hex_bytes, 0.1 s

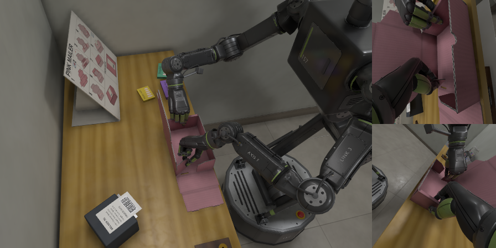R 20 877 743, 2 100 -9, 25 -9 -96, 0, tips 15 37 124, 16 56 127, 7 43 70, -10 40 65, -21 39 59. L 30 880 558, -32 87 -39, 76 -1 -64, 0, tips 16 -37 124, 17 -49 125, 7 -45 63, -10 -43 56, -22 -42 51. Base. Camera 1680, 3 77 64, 100 -4 0

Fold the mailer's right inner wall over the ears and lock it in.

8578007F5800800800FFF8018127F68017E97F58017FE7F38008017EF8068057ED8388307DF800800800FFE800800800800800800800800800800800800800800800800800800
